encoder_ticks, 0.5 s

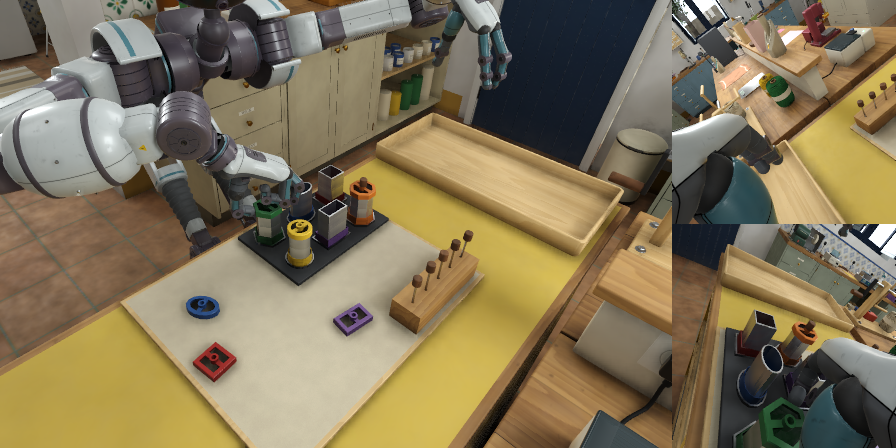R joints 128 66 -79 124 104 -61 -8, 607 -151 92, 0 5 -100, 39 92 4, 31, tips 24 23 136, 25 93 135, 9 56 79. L joints 149 67 -76 114 86 -91 44, 674 323 295, 0 0 -100, -100 4 0, 119, tips 21 14 152, 30 -130 154, 6 -130 154. Torso joints 267. Camera 1202 -523 651, -56 52 -64, 66 75 4
3507,2793,1152,3464,3230,1354,1954,31,24,23,136,25,93,135,9,56,79,3744,2812,1179,3340,3023,1010,2545,119,21,14,152,30,-130,154,6,-130,154,267

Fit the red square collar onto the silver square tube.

3541,2793,1165,3429,3277,1317,1930,37,20,20,143,22,98,145,9,55,84,3744,2811,1178,3340,3023,1010,2546,119,21,14,152,30,-130,154,6,-130,154,267
